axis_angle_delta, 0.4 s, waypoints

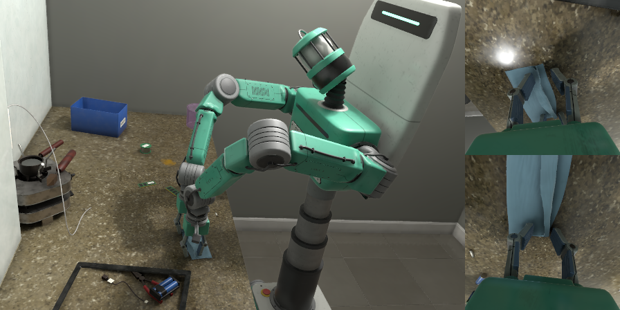R 497 30 15, 0 0 -100, 100 8 0, 32. L 490 151 15, 0 0 -100, 100 8 0, 32. Base. Camera 721 1218 916, -25 -86 -44, -97 22 13

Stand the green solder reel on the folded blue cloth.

right position: 0.0 0.0 4.0; gripper: 6.2
left position: 0.0 0.0 4.0; gripper: 6.3
base: 0.0 0.0 0.0
